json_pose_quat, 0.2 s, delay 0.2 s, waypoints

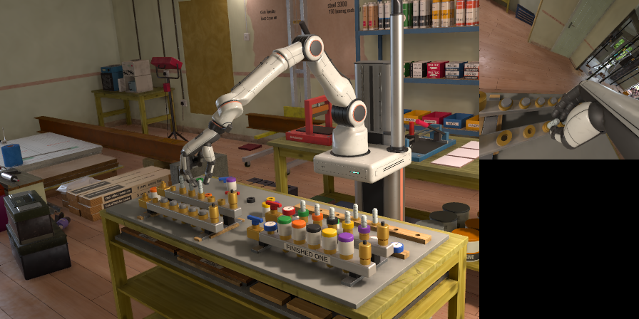R 752 -181 161, -1 0 -100, 77 -64 -1, 19, tips 21 47 176, 34 87 178, 9 88 178, -14 57 90, -31 56 80. Base. Camera 1916 1269 742, -66 -70 -27, -71 70 -8
{"arm": {"position": [0.752, -0.181, 0.161], "rotation": [0.003, -0.906, -0.424, 0.003], "gripper": 0.019, "thumb": [0.021, 0.047, 0.176], "index": [0.034, 0.087, 0.178], "middle": [0.009, 0.088, 0.178], "ring": [-0.014, 0.057, 0.090], "little": [-0.031, 0.056, 0.080]}, "base": [0.000, 0.000, 0.000]}

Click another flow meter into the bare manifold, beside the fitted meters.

{"arm": {"position": [0.750, -0.177, 0.190], "rotation": [0.002, -0.905, -0.426, 0.003], "thumb": [0.022, 0.047, 0.177], "middle": [0.009, 0.087, 0.178], "ring": [-0.014, 0.057, 0.093], "little": [-0.030, 0.056, 0.081]}}
